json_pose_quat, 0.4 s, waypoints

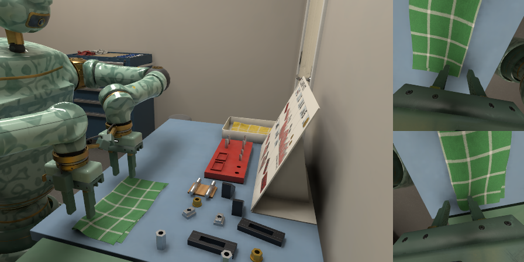R 440 -193 37, 0 0 -100, 100 -1 0, 42. L 444 -9 38, 2 -1 -100, -100 1 -2, 42. Base. Camera 828 -614 430, -25 90 -36, 96 28 2
{"right": {"position": [0.440, -0.193, 0.037], "rotation": [0.001, -0.709, -0.705, -0.002], "gripper": 0.042}, "left": {"position": [0.444, -0.009, 0.038], "rotation": [0.005, -0.703, 0.711, -0.012], "gripper": 0.042}, "base": [0.000, 0.000, 0.000]}

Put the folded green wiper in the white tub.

{"right": {"position": [0.437, -0.195, 0.016]}, "left": {"position": [0.442, -0.010, 0.015], "rotation": [0.006, -0.702, 0.712, -0.013]}}
